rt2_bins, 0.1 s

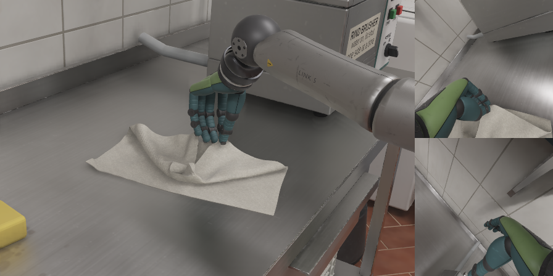R 663 -40 1239, 0 0 -100, 100 2 0, 96, tips 15 -12 123, 21 106 124, 4 106 125, -13 107 122, -28 104 102. L 491 272 907, 1 0 -100, -67 74 0, 0, tips 16 -41 125, 22 -53 126, 4 -48 126, -13 -47 122, -28 -49 110. Camera 288 1147 1313, 23 -88 -42, -96 -28 7

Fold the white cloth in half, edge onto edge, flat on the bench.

0 128 128 128 128 128 128 0 128 128 128 128 128 128 128 128 128 128 128 128 128 128 128 126 130 131 127 127 127 255 128 128 128 128 128 128 128 128 128 128 128 128 128 128 128
